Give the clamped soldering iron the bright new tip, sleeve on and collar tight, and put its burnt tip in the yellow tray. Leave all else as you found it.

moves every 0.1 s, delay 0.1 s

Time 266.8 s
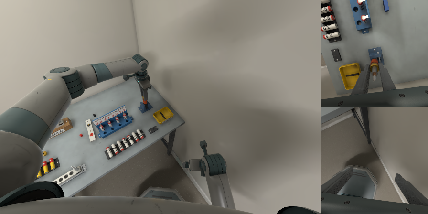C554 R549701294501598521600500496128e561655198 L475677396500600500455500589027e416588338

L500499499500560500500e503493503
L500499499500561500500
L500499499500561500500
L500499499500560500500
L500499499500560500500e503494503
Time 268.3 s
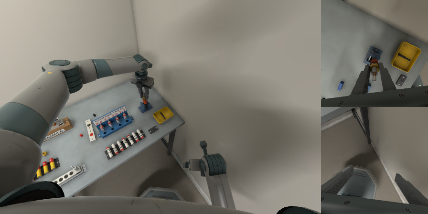C554 R549702294501598521600500496128e561655198 L475678396500600500592500461027e417582340

hold
L501498499500501500523
hold
hold
L500499499
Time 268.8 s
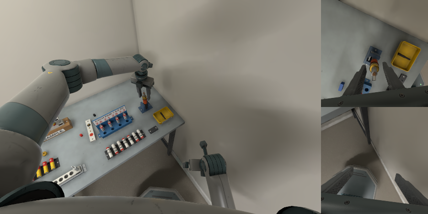C554 R549702294501598521600500496128e561655198 L475677396500600500592500460050e417582340

L500493499
L500480499
L500464499
L500451499
L499444498e489469504
L500440499e489466503
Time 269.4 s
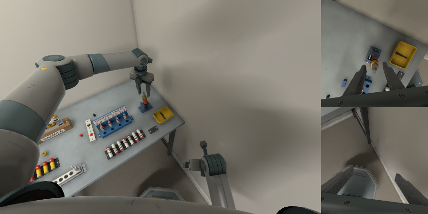C554 R549702294501598521600500496128e561655198 L475667396500600500592500460050e414577340

L500442499500500500500e493468504
L500446499e495472503
L501458498
L500475498
hold
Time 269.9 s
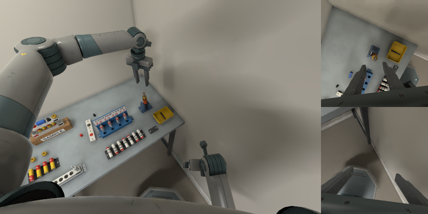C554 R549702294501598521600500496128e561655198 L475644396500600500592500460050e410564342

hold
hold
hold
hold
hold
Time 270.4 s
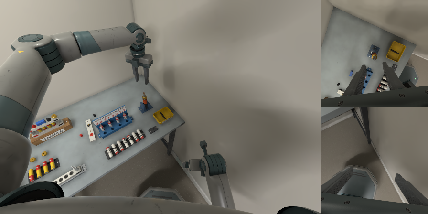C554 R549702294501598521600500496128e561655198 L475641396500600500592500460050e410563342

hold
hold
hold
hold
hold
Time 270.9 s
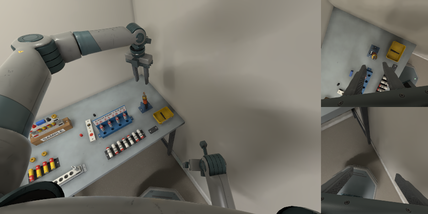C554 R549702294501598521600500496128e561655198 L475641396500600500592500460050e410563342

done
